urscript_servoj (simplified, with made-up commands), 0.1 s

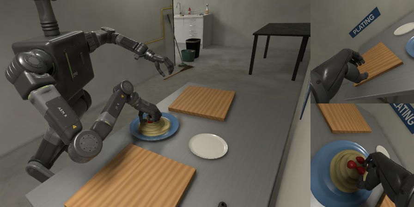R joints 39 21 -68 118 11 -93 64, 380 -7 49, 0 0 -100, 99 17 0, 18, tips 17 23 107, 17 70 108, 6 43 74, -10 41 66, -21 39 60. L joints 105 92 -122 122 43 -17 41, 440 341 177, 38 -14 -91, -85 32 -41, 32, tips 15 -23 124, 21 -70 125, 4 -71 125, -13 -71 122, -28 -72 110. Torso joints 325. Base. Camera 547 -786 579, -15 87 -47, 99 13 -8
right: servoj([0.6788, 0.3739, -1.1900, 2.0622, 0.1928, -1.6211, 1.1084])
right: rq_move(206)
right: set_thumb([0.017, 0.023, 0.107])
right: set_index([0.017, 0.070, 0.108])
right: set_middle([0.006, 0.043, 0.074])
right: set_ring([-0.010, 0.041, 0.066])
right: set_little([-0.021, 0.039, 0.060])
left: servoj([1.8257, 1.6057, -2.1291, 2.1372, 0.7457, -0.3039, 0.7126])
left: rq_move(170)
left: set_thumb([0.015, -0.023, 0.124])
left: set_index([0.021, -0.070, 0.125])
left: set_middle([0.004, -0.071, 0.125])
left: set_ring([-0.013, -0.071, 0.122])
left: set_little([-0.028, -0.072, 0.110])
set_torso([0.325])
set_base([0.000, 0.000, 0.0000])

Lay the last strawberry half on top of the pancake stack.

right: servoj([0.6883, 0.3676, -1.1816, 2.0729, 0.2030, -1.6416, 1.1046])
right: rq_move(203)
right: set_middle([0.006, 0.043, 0.073])
right: set_ring([-0.010, 0.041, 0.065])
right: set_little([-0.021, 0.039, 0.059])
left: rq_move(169)
